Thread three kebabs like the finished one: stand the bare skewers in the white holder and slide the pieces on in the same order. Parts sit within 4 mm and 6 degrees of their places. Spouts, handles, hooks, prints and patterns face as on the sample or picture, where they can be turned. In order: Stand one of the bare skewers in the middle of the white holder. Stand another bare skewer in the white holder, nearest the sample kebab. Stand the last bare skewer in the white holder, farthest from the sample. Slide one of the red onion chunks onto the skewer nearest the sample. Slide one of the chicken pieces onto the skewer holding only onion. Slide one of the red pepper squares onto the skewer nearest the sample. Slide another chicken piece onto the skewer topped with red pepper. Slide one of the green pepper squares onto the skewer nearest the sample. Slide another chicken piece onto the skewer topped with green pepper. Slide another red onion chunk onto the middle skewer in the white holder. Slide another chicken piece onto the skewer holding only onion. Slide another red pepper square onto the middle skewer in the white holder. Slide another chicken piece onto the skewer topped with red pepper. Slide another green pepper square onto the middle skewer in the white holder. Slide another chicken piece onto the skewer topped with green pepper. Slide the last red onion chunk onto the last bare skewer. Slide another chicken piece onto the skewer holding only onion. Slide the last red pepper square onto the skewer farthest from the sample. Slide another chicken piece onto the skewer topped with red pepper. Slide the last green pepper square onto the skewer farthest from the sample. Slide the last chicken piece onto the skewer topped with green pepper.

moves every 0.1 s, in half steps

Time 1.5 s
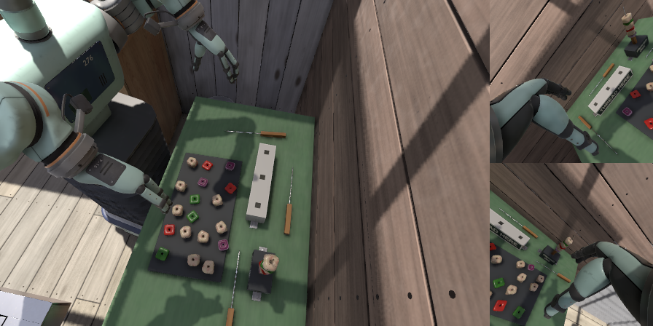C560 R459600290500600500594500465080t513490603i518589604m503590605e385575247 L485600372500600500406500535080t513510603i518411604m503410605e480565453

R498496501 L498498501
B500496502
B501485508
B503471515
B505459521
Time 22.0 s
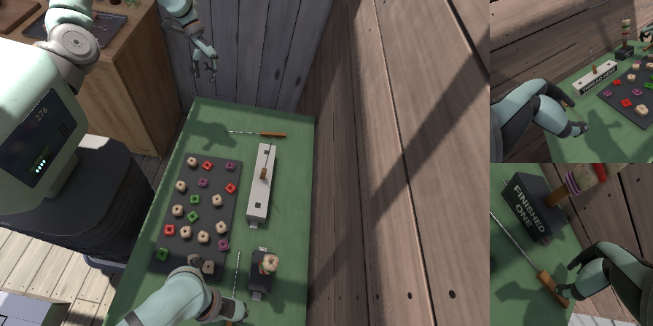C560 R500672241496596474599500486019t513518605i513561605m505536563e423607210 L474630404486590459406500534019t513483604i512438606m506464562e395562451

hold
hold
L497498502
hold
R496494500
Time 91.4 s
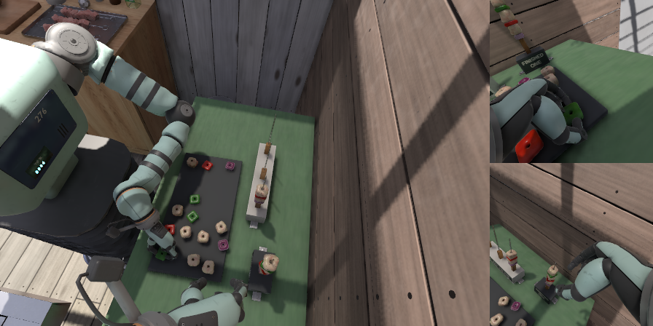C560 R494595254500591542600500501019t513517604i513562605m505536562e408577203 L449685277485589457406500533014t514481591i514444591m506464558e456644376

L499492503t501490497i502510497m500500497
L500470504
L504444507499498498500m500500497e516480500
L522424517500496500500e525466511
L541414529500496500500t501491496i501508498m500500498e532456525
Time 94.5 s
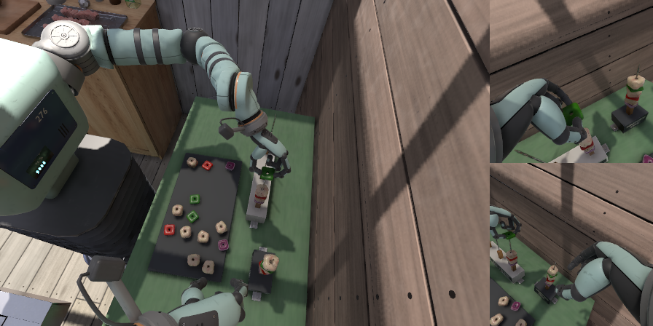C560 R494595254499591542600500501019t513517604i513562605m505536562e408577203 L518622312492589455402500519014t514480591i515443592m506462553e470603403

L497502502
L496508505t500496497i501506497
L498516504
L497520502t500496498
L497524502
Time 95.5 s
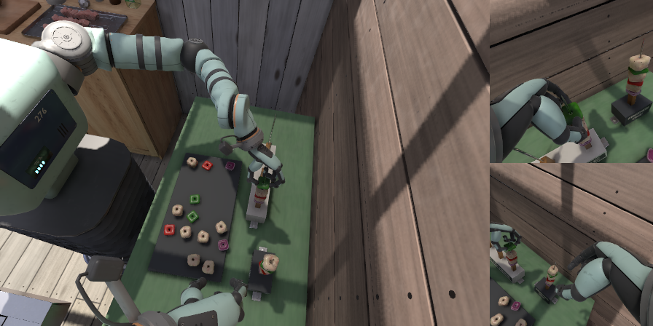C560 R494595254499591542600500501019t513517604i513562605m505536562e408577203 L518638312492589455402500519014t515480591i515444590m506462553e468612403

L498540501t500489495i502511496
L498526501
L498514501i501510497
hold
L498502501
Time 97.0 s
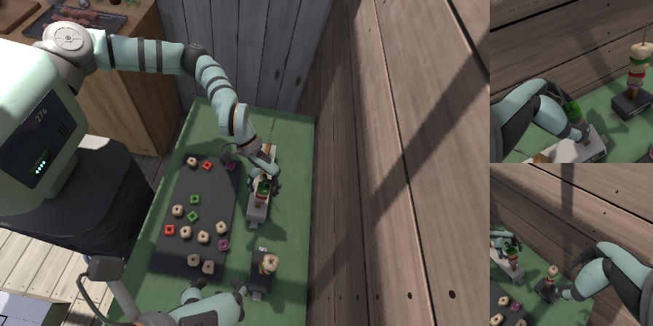C560 R494595254499591542600500501019t513517604i513562605m505536562e408577203 L518643312492589455402500519038t514493605i512422606m506462557e468615404

Lt499517499m500500504
Lt500508499m500501504
Lt499504499
Li500499500m499501502
hold
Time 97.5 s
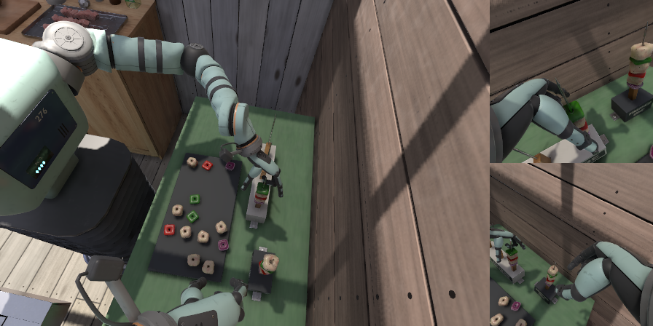C560 R494594255500591542600500501019t513517604i513562605m505536562e408577203 L518643312492589455402500519060t513510603i513411604m505463562e468615404

hold
hold
L493476516506500499500t500494501i500502501
L485454530511500498500t500488501i500508501
L459448536511502498500t500485501i500511502
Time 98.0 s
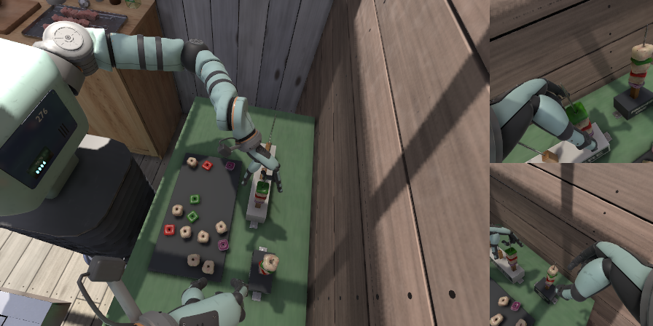C560 R495595254499591542600500501019t513517604i513562605m505536562e408577203 L517638315493591459402500518053t513504604i513414605m505464563e468612406

L432458539509506499500t500488500i500511500
L415476537503510501500t500489500i500512500
L410498540498512501500t500494500i500511500
L424522555497512502500t500494500i500503500m501500499
L445540571498512504500t500488499i500507500m501500498
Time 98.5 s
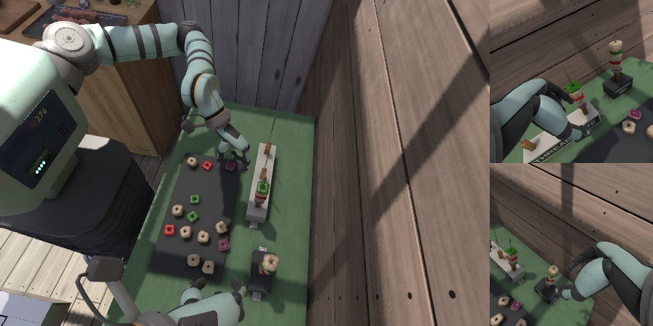C560 R494595254499591542600500501019t513517604i513562605m505536562e408577203 L497635326490592461404501526029t513489605i513431605m505464563e462609422

L461552579498512504500t500501500i500502500m500500499
L467560581497512502500t501494499i501510499m500500499
L465562577497512502500t500504500i500499500m500500501
L458562570498512501500i500498500
L449562563498510501500
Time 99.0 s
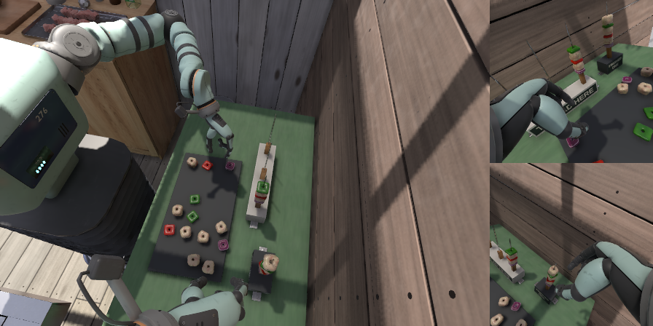C560 R494594255499591542600500501019t513517604i513562605m505536562e408577203 L486652347485590460407500537024t513486604i513435605m505464562e443613443

L441562557497510502500
L434562549498510504500
L433558543499510503500
L442544532498508501500
L455530522498506501500
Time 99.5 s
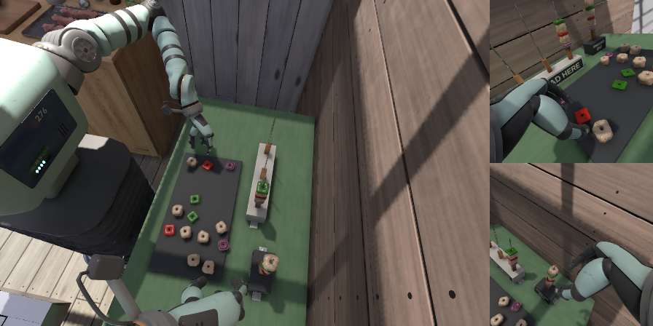C560 R494594255499591542600500501019t513517604i513562605m505536562e408577203 L469668359480589459411500545026t513488604i513433605m505464562e427612453

L475516513
L492504502
hold
hold
L490508487500504500500
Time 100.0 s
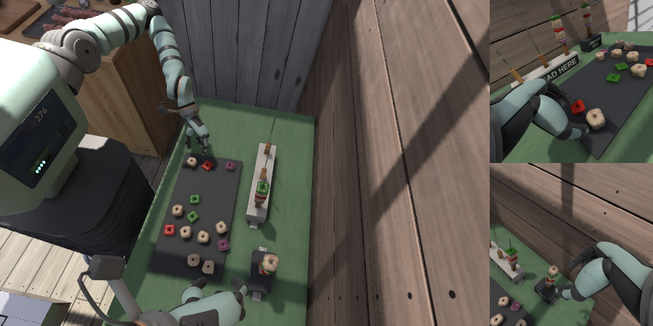C560 R495595255499591542600500501019t513517604i513562605m505536562e408577203 L467670361479589460411500546026t513488604i513433605m505464562e425612454

L483520475500506500500
L483526475500504500500
L486528480500502500500t500497500i500503500
L492528486500502500500t500495500i500505500
L495524491t500495500
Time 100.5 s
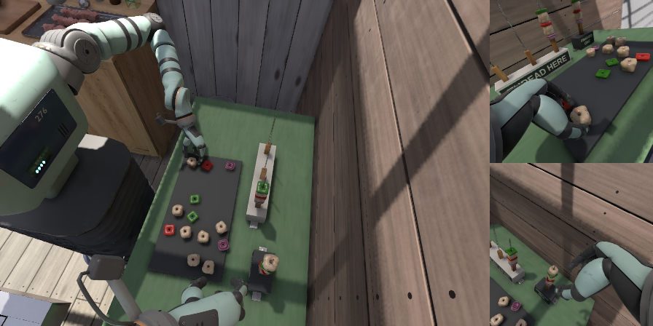C560 R494595255499591542600500501019t513517604i513562605m505536562e408577203 L463678355477589460413500549023t513486604i513436605m505464562e425622451

L495514496t500496500i500505500
Lt500496500i500505500
Li500505500
Lt500499500i500502500
Lt500494499i500507499m500500499
Lt501486496i502514496m500500497
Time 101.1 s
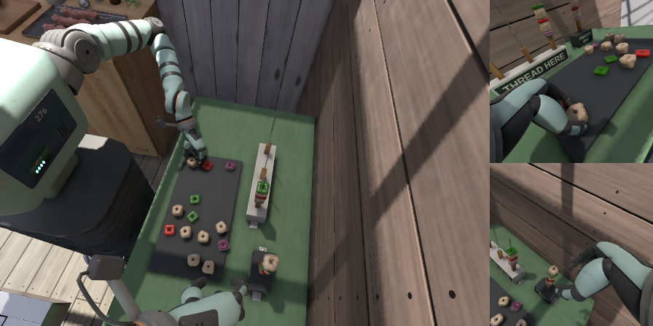C560 R494595255499591542600500501019t513517604i513562605m505536562e408577203 L463680355477589460413500549016t513481604i513442605m505464562e425624451

Lt502480494i503519493
Li503518494m500500497
L498492501t501480494i502519494m500500497
L500470500500498500500i502518494
L505444501500496500500t502481495m500500497
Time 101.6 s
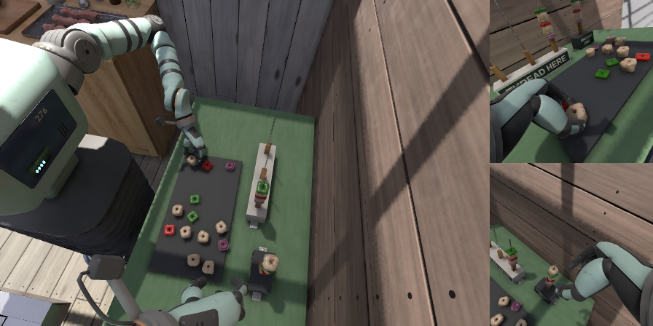C560 R494595255499591542600500501019t513517604i513562605m505536562e408577203 L463676355478589460412500548013t512479604i514443605m505464557e426623451

L526424501500492500500
L548416499500490500500
L569422498500492500500m500500498
L582430500499492498500
L585432498499490498500
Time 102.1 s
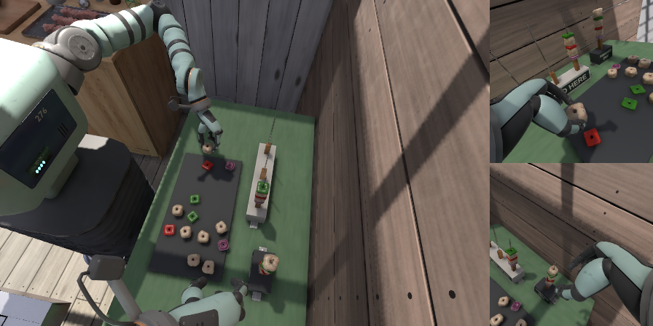C560 R495595255499591542600500501019t513517604i513562605m505536562e408577203 L481656355481589458409500541013t512479604i514443605m506464554e434610450

L580430494500490500500m500499499
L575428481500490500500
L570426469501490497500
L558424453499490498500
L547424442499490498500
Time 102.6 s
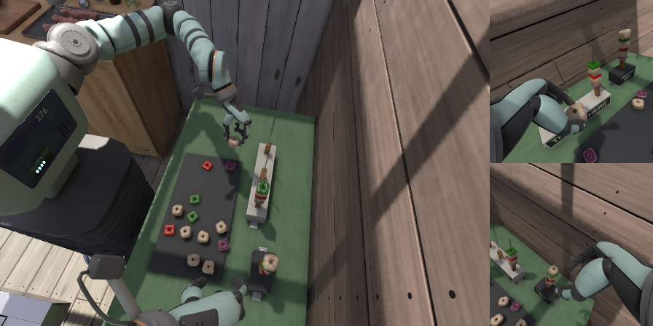C560 R494595255499591542600500501019t513517604i513562605m505536562e408577203 L500636346485589457405500532013t512479604i514443605m505463553e448606440

L535428430502490499500
L522430421500490500500
L518432417499490498500t504481494m500499499
L518434417499490498500
L530448419499490498500
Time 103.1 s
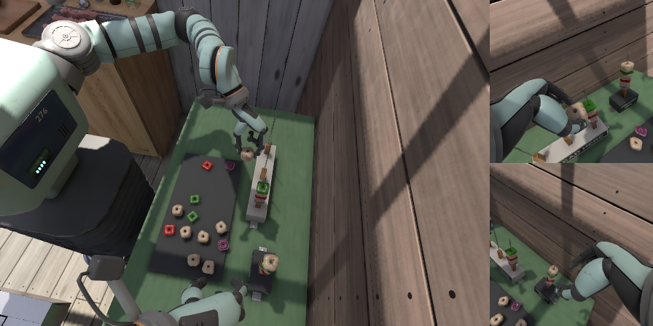C560 R494595255499591542600500501019t513517604i513562605m505536562e408577203 L508618324489589456403499524014t514479604i514443605m505462552e464599420

L542466423499490498500
L548488443499492498500
L543504467499494498500
L525506487
hold
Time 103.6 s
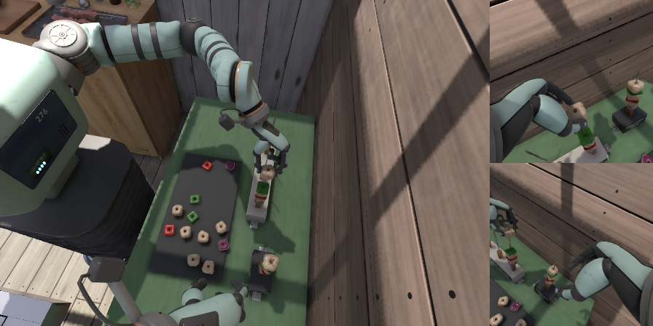C560 R495595254499591542600500501019t513517604i513562605m505536562e408577203 L519617313491589455402499519014t515479604i514443605m505462552e470597404

hold
hold
hold
hold
L499502503
L499508505
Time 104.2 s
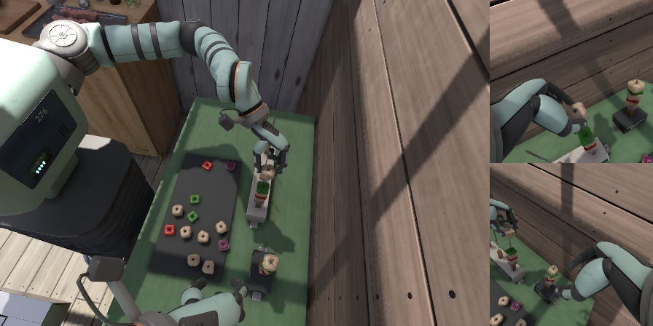C560 R494595254499591542600500501019t513517604i513562605m505536562e408577203 L519617313491589455402500518014t515479604i514443605m505462552e470598404

L499514505
L498516504
L497520502
L498528501
L498542501t500482495
